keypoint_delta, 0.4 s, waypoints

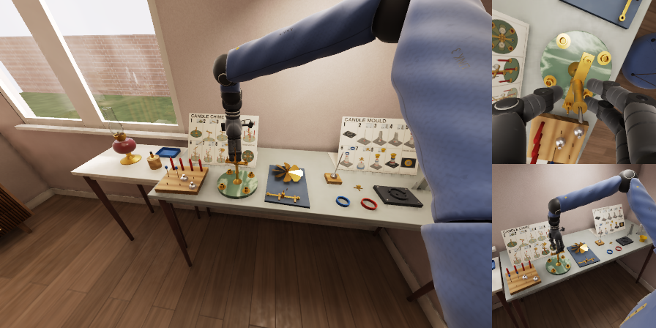R -52 396 647, 1 100 0, 9 0 -100, 32, tips 0 -28 176, 15 28 178, -15 25 178. Base. Head -7 34. Camera 1374, 0 57 82, 100 0 0

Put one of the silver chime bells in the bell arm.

R495432498499499497501500506t500500500i500498500m500501500 B500500500
